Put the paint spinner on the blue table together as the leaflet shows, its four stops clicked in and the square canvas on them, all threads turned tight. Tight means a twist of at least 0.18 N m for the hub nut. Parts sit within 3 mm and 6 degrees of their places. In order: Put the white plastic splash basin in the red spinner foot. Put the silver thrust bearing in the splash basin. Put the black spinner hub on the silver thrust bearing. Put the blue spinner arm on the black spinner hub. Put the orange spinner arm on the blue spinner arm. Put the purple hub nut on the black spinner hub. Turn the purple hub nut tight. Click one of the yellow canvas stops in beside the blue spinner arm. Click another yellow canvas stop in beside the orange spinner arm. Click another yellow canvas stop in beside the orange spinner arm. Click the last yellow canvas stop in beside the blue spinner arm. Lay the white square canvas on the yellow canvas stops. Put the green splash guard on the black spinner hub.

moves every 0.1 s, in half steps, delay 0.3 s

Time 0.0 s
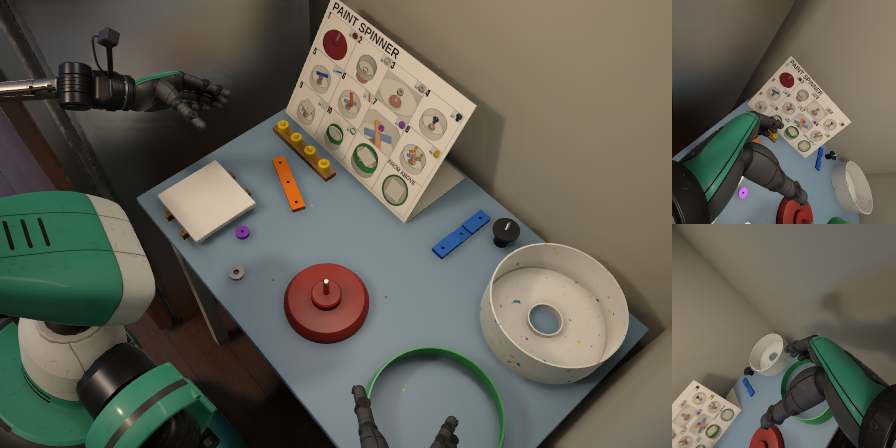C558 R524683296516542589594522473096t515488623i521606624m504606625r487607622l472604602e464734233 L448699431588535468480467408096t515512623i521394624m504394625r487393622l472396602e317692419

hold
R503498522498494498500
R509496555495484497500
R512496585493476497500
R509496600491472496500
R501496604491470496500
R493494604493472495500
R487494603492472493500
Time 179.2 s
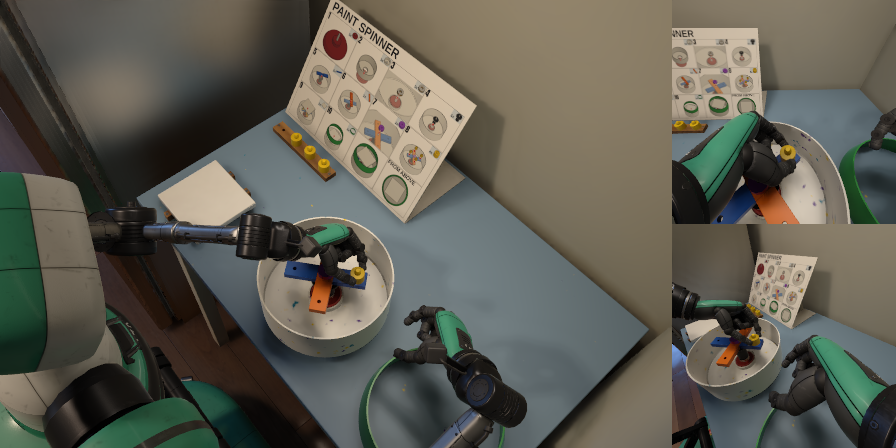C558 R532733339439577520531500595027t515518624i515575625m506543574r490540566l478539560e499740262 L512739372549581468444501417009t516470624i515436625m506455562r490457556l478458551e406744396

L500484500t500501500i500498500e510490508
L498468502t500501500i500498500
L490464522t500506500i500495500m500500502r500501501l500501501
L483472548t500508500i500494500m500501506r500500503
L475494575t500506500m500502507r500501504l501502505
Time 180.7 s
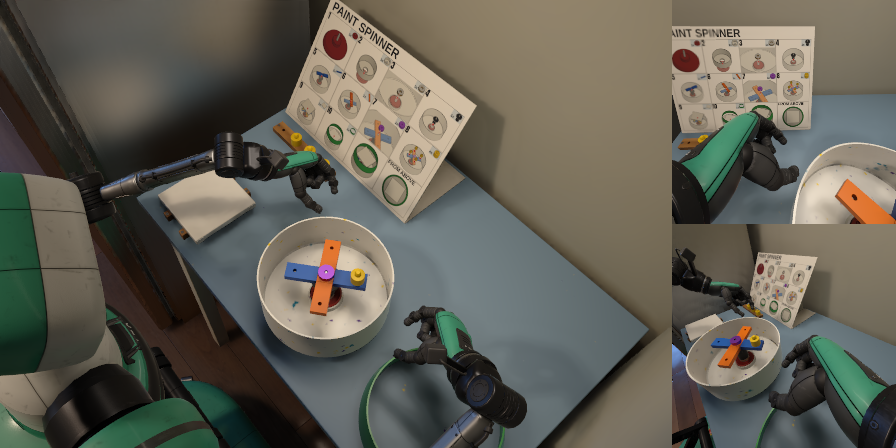C558 R532733339439577520532500595027t515518624i515575625m506543574r490540566l478539560e499741262 L496744420549581467443501418023t516480624i515427626m506457574r490461565l478460558e379739411

L464524601
L466526601
L466524601
L466524601
L465524599
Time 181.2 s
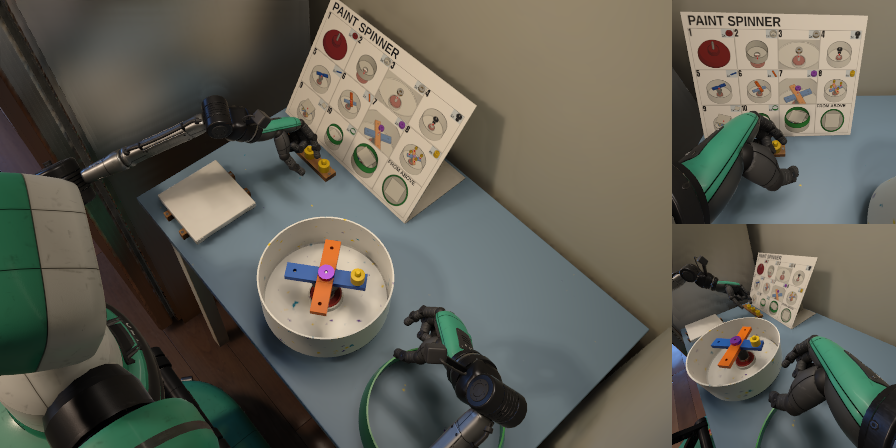C558 R532733339439577520532500595027t515518624i515575625m506543574r490540566l478539560e499741262 L486750447549580466443500418023t515480624i515427626m506457574r490460566l479460559e371734415

L469522586
L476516570
L483510548
L490506529
L495504513
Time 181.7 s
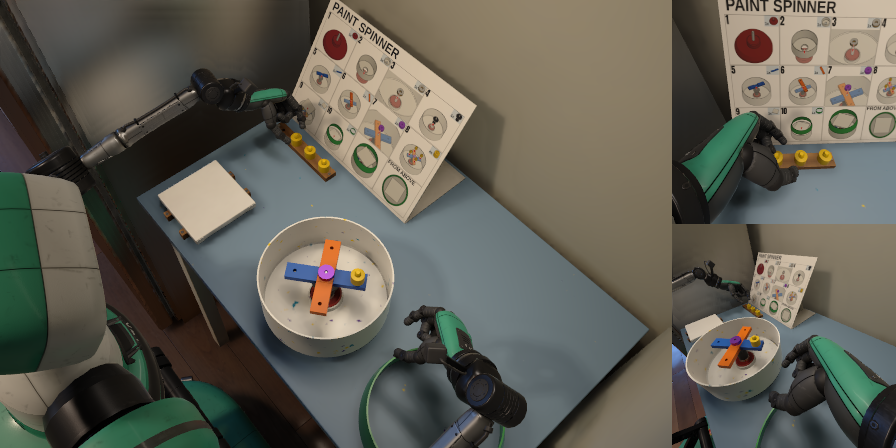C558 R532733339439577520532500595027t515518624i515575625m506543574r490540566l478539560e499741262 L478757471549580466443500418023t515480624i515427626m506457574r490460566l479460559e373731418

hold
hold
hold
hold
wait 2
L505520497
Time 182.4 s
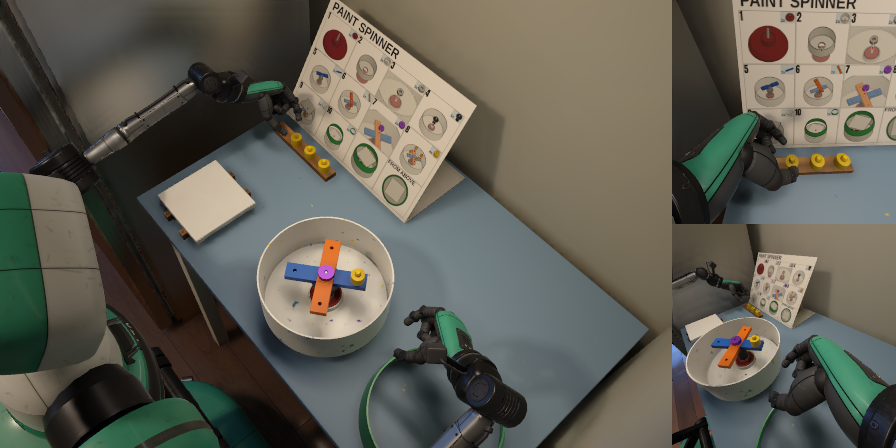C558 R532733339439577520531500595027t515518624i515575625m506543574r490540566l478539560e499741262 L477758475549580466443500418023t515480624i515427626m506457574r490460566l479460559e374730418

L509540494
L509542494
L505530497
L504524497
L504518497
L502510498
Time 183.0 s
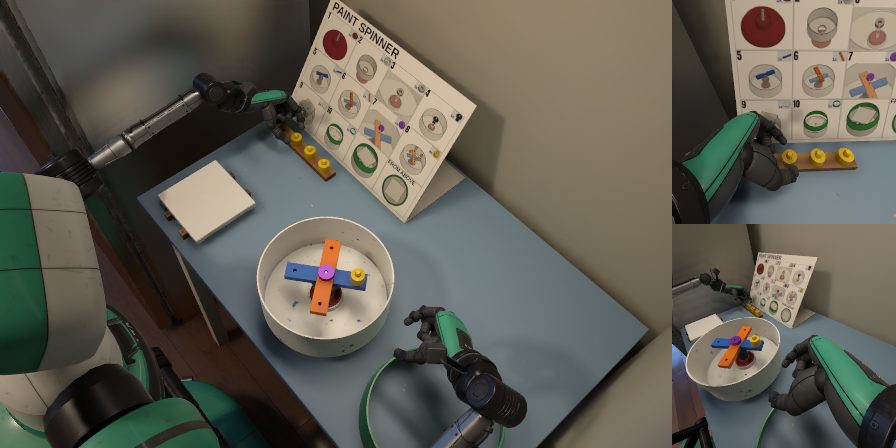C558 R532733339439577520532500595027t515518624i515575625m506543574r490540566l478539560e499741262 L478765474549580466443500418023t515480624i515427626m506457574r490460566l479460559e376733416

hold
hold
hold
L500498500500500498500t500495500i500506500
hold
Lt500495500i500506500
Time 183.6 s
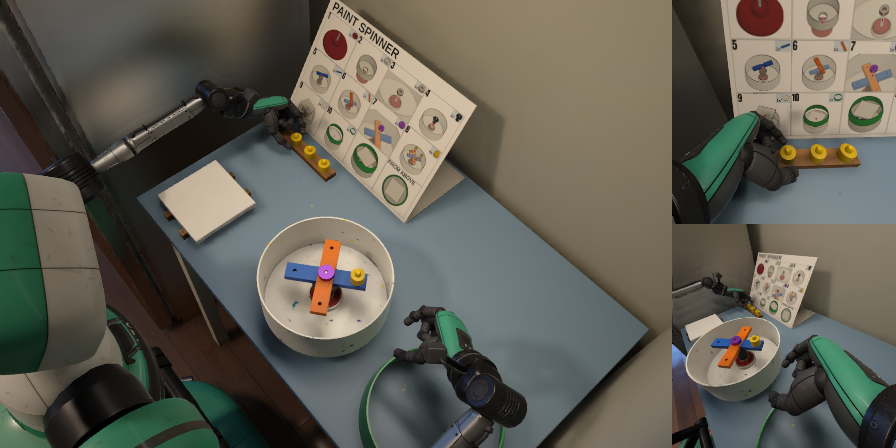C558 R532733339439577520531500595027t515518624i515575625m506543574r490540566l478539560e499741262 L479768474549580466443500418023t515480624i515427626m506457574r490460566l479460559e377733416

Lt500496500i500506500
Lt500496500i500506500
Lt499496500i500506500
Lt500499500i500503499
Lt500493498i501510497m500500499r500500499
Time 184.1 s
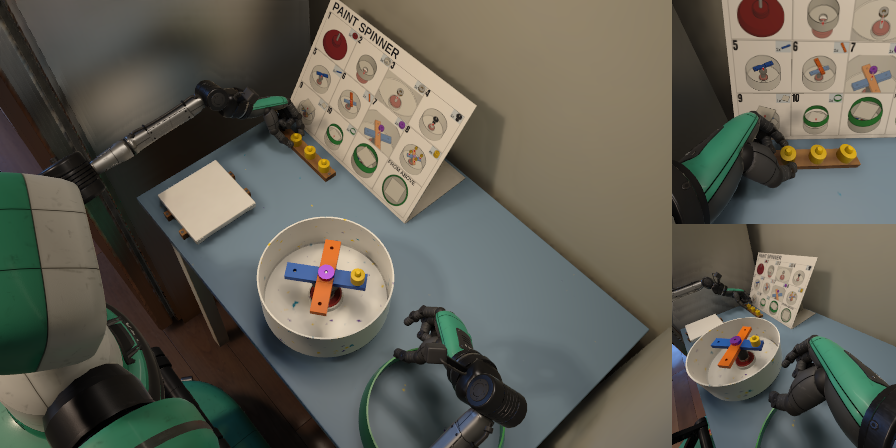C558 R532733339439577520531500595027t515518624i515575625m506543574r490540566l478539560e499741262 L479768474550580466443500418013t515474624i515435626m506457574r490460566l479460559e377734416

Lt502485495i503517494m500500497r500500497l500500497
Lt502480494i504521493
Lm500500497r500500497
Lt502480494m500500497r500500497l500500498
L500490500m500500497l501499498
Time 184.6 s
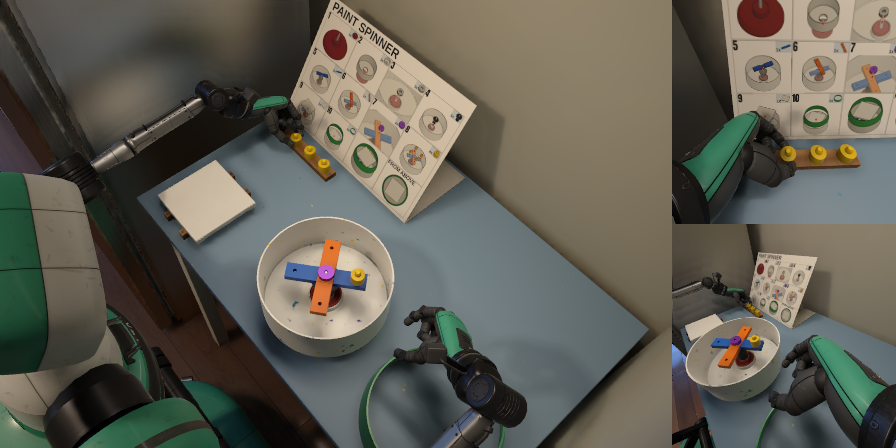C558 R532733339439577520532500595027t515518624i515575625m506543574r490540566l478539560e499741262 L479768474550580466443500418010t515472624i516437626m506456571r490460563l479460557e377734416

L500482500m500500497r500500497l501499498
L500474500m500500497r500500497l500499498
L500474498
L500476500t503480494m500500497r499499498l500500498
L498482500
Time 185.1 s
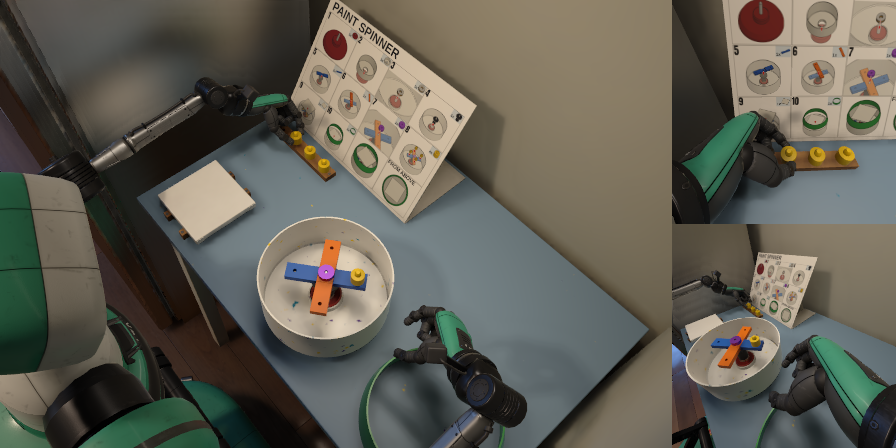C558 R532733339439577520531500595027t515518624i515575625m506543574r490540566l478539560e499741262 L479765474550580466443500418010t515472624i517438626m506456567r491460559l479459554e376733416

L498490500
Lt503480494m500499498r500499499l500499499
hold
hold
L505484473498502500500t503480494r500499499
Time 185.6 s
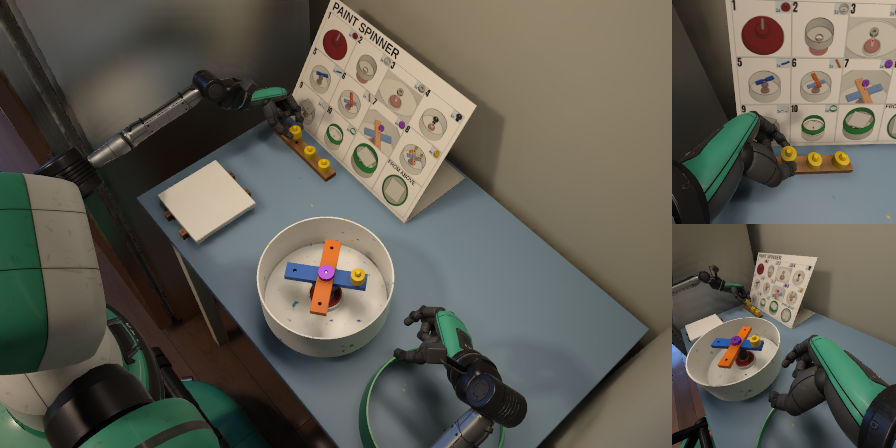C558 R532733339439577520531500595027t515518624i515575625m506543574r490540566l478539560e499741262 L479761474550580466443500418010t515472624i517438626m507456564r490459557l479459552e376732417

L509468443498504502500e476496501
L511458424500506502500
L513452416500506500500
L514450411500506500500
L514450411498506502500
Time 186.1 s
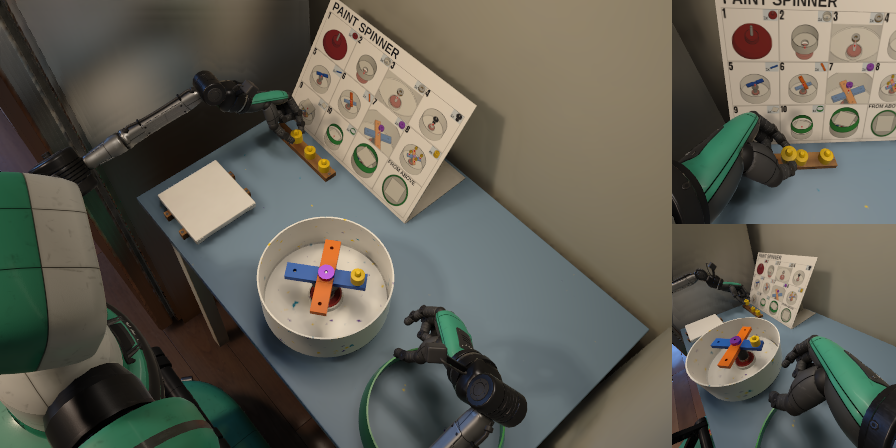C558 R532733339439577520531500595027t515518624i515575625m506543574r490540566l478539560e499740262 L480755464548580465441500419011t516472624i517438626m506455562r490458556l478458551e372731417

L514452409498508502500
L514450411498508500500
L512450412498508500500
L514448411
L514450411500506500500
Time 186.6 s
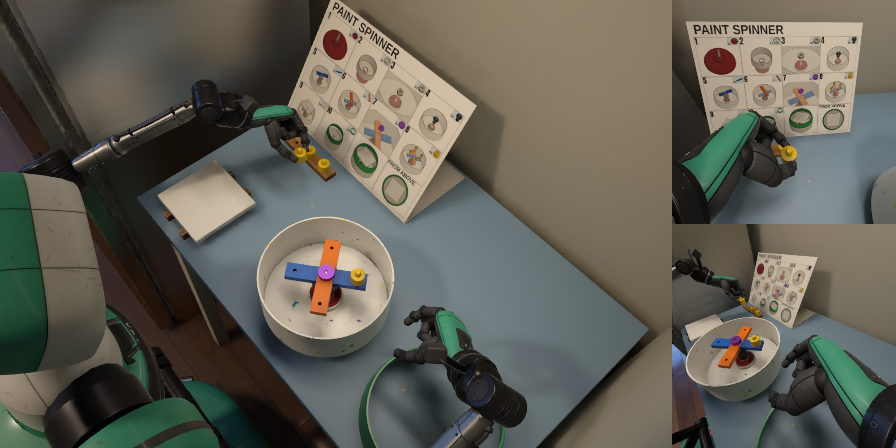C558 R532733339439577520531500595027t515518624i515575625m506543574r490540566l478539560e499740262 L484742440546581462437499422011t516472624i517438626m506455562r490458556l478458551e369732416

L514452411500508502500
L514450411498508502500
L514452409498508500500
L514458409500506500500t504480494r500499500
L515468405500506502500
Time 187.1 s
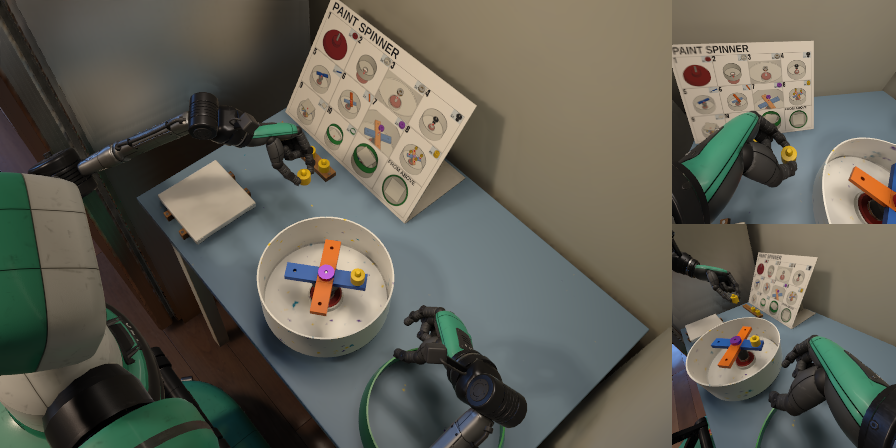C558 R532733339439577520531500595027t515518624i515575625m506543574r490540566l478539560e499740262 L488729416543581460433498426011t516472624i517438626m506455562r490458556l478458551e375732417

L515482403498508502500
L516498401498508500500
L517516403498508500500
L515530405500508500500e532516479
L512540410500506502500
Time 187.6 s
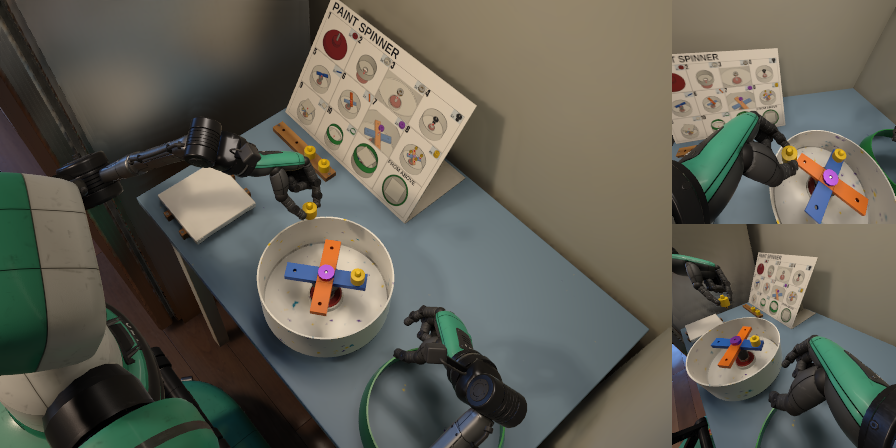C558 R532733339439577520531500595027t515518624i515575625m506543574r490540566l478539560e499740262 L491722390540581457429498430011t519472624i517438626m506455562r490457556l478458551e388733415

L511542414500506500500
L511538426498506500500
L510530441t500480494
L506522460500502500500
L503514477
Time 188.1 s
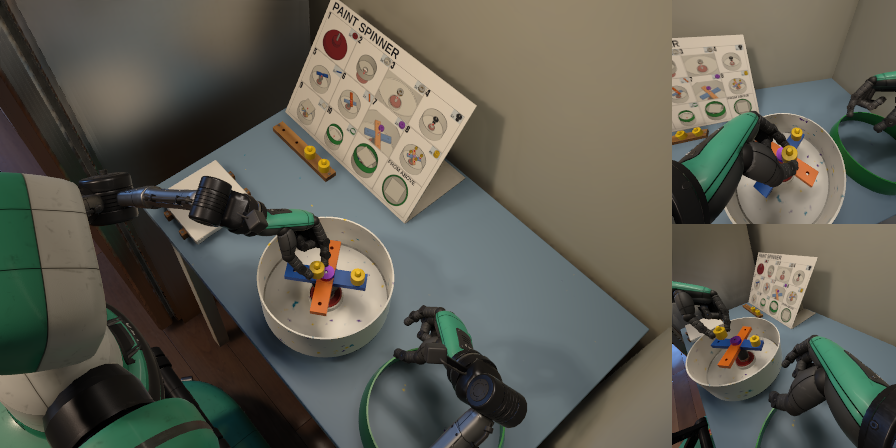C558 R532733339439577520531500595027t515518624i515575625m506543574r490540566l478539560e499740262 L495732366537581454425497434011t519472624i517438626m506455562r490457556l478458551e396739408

L502506489
hold
hold
hold
hold
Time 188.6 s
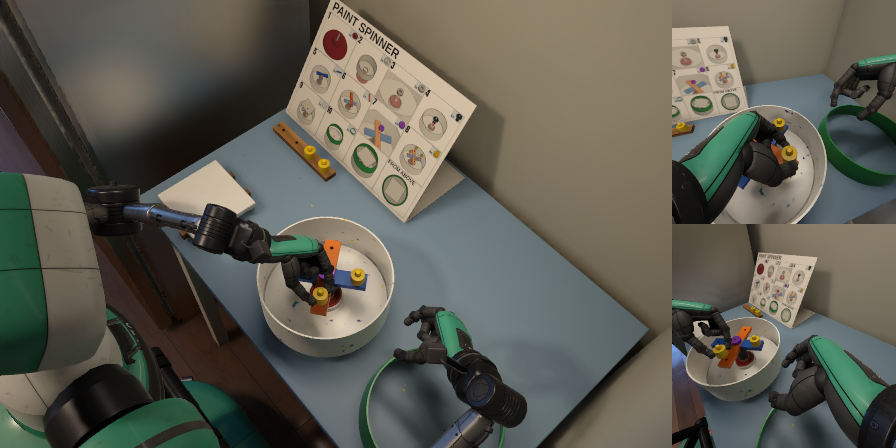C558 R532733339439577520532500595027t515518624i515575625m506543574r490540566l478539560e499740262 L496735360536581454424497435011t518472624i517438626m506455562r490457556l478458551e397741405

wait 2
L496508501505500497500
L496514501509500496500
L496514501
L498510498
L500508498
L500508500
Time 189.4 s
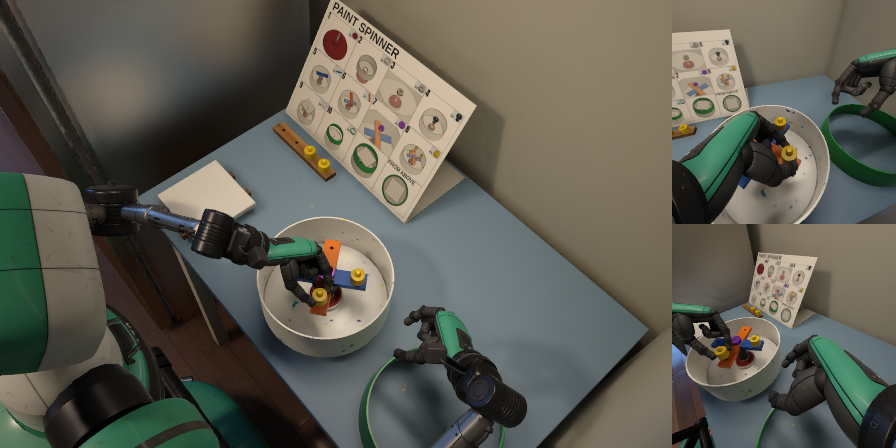C558 R532733339439577520531500595027t515518624i515575625m506543574r490540566l478539560e499740262 L495738361538582457424501435011t518472624i517438626m506455562r490457556l478458551e396741405

L500508502
L500506500
L498504500
hold
hold
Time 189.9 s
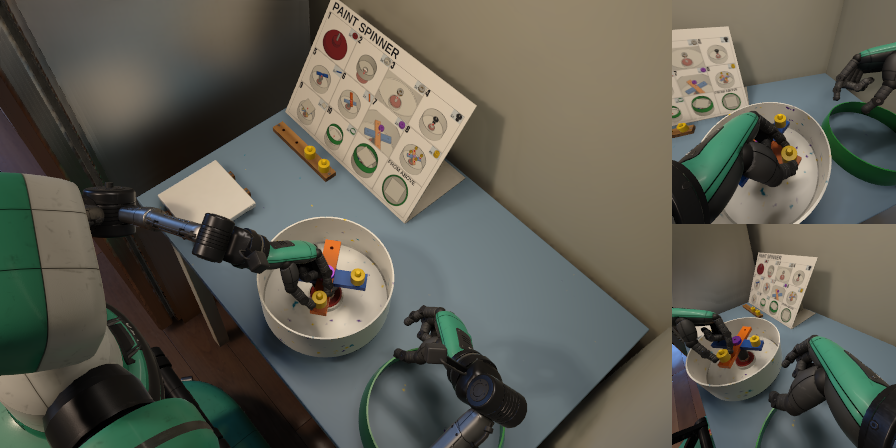C558 R532733339439577520531500595027t515518624i515575625m506543574r490540566l478539560e499740262 L495740360538582457424501435011t518472624i517438626m506455562r490457556l478458551e394742405

hold
L500502500502500500500t502471489i504528487m500500501
L500506500t502466486i504532484
L498512500t502465485i506533483
L498518500i507533484
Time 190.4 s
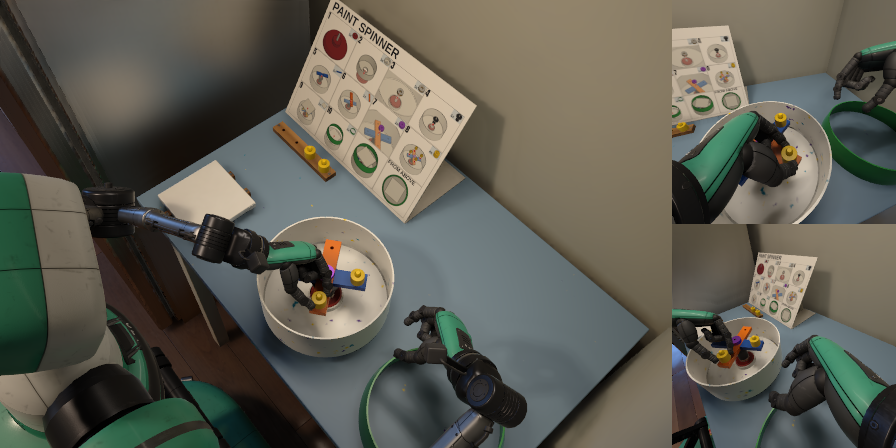C558 R532733339439577520531500595027t515518624i515575625m506543574r490540566l478539560e499740262 L495740361538582458424502435010t518472624i516438626m507455563r490457556l478458551e394742405

L500522502
L501526504
L500526502
L500522502
L501512504
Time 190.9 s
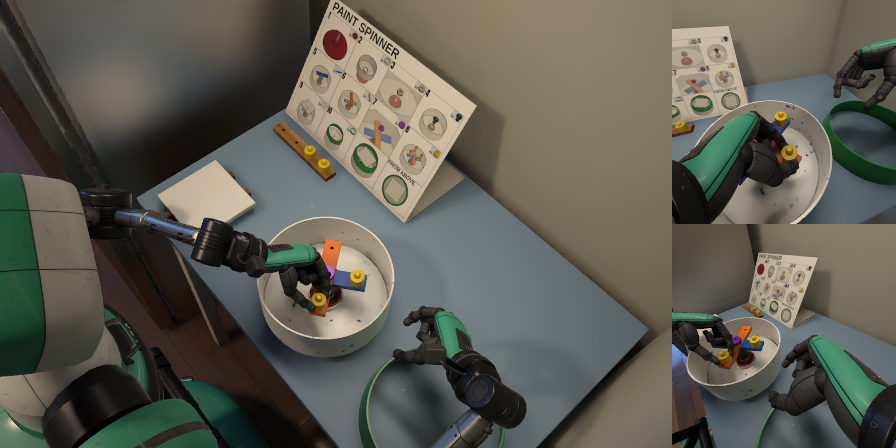C558 R531733339439577520532500595027t515518624i515575625m506543574r490540566l478539560e499740262 L495742360539582458424503435010t520472624i515439625m507455563r490457556l478458551e392743405

L501500504e507492505
L502492502
L500486502
L500486500
Li507534483m500500499
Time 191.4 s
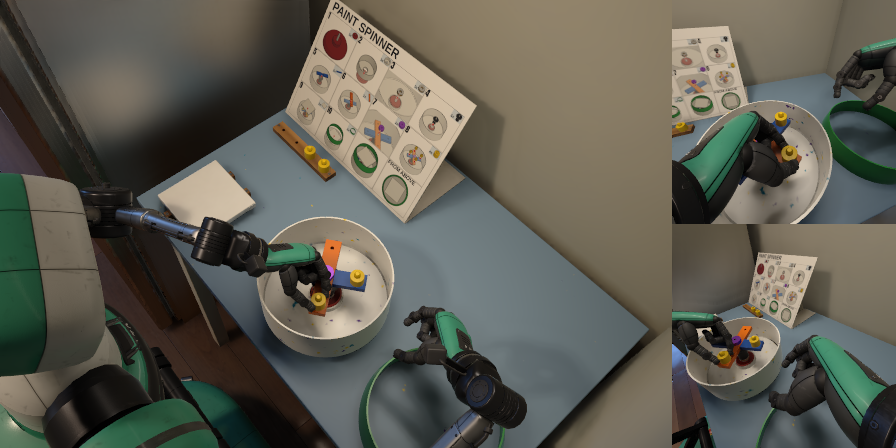C558 R532733339439577520531500595027t515518624i515575625m506543574r490540566l478539560e499740262 L495741361538583458424502435010t519472624i515438625m507455563r490457556l478458551e393742405

hold
hold
hold
L500496500t501482495i503518494
L498500500t501500500i500501500
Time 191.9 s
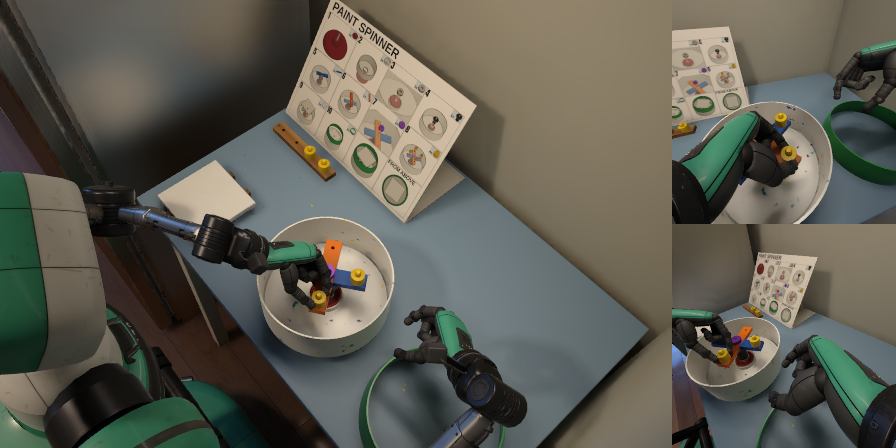C558 R532733339439577520531500595027t515518624i515575625m506543574r490540566l478539560e499740262 L495740361538583458424501435010t518472624i515438625m507455562r490457556l478458551e394741405

Lt500501500i500499500
L498496498500502500500t500501500i500499500
L500484498t500501499i500499499
L501470504500500500500t500502499i500498499
L497460523500496500500t499507500i500492500m500502503r500502503l500502502
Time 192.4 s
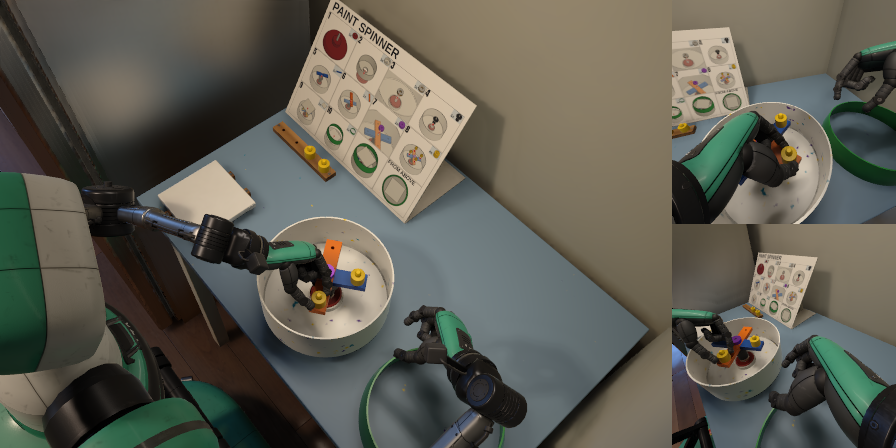C558 R532733339439577520532500595027t515518624i515575625m506543574r490540566l478539560e499740262 L495740361538582458424502435013t518474625i515435626m507455562r490457556l478458551e394741405

L493460546500494500500t498506500i500491500m500501507r500503504l501502503
L491476575500490500500i500494500m500500508r500502506l500502505
L489492596500486500500t498500500m500499507l500500504
L487504607498484500500m500500505l500500502e445486528
L487508607498484498500r500500502l500500502e444484526
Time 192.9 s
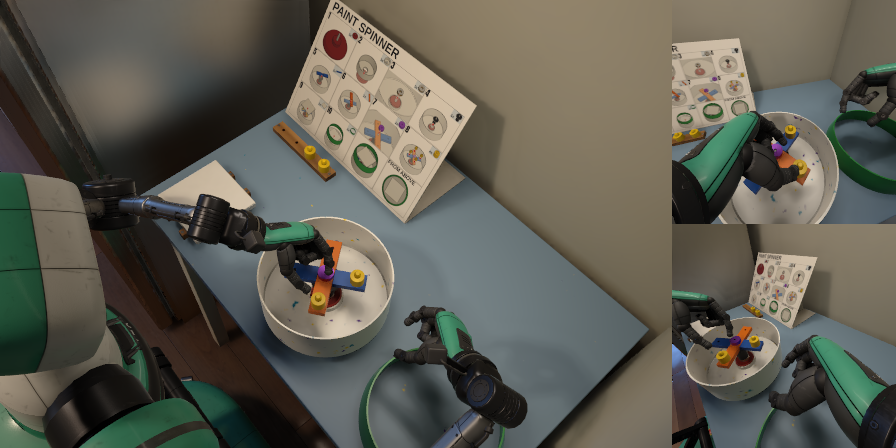C558 R532733339439577520532500595027t515518624i515575625m506543574r490540566l478539560e499740262 L494731370540582460427502432023t516480624i515427625m507457569r490460560l479460555e394738409

L489514604500484498500r500500502
L489520604500484500500m500500501r500500502
L489526602500486500500r500500502l501500502
L488532600500486500500
L488536600500484498500
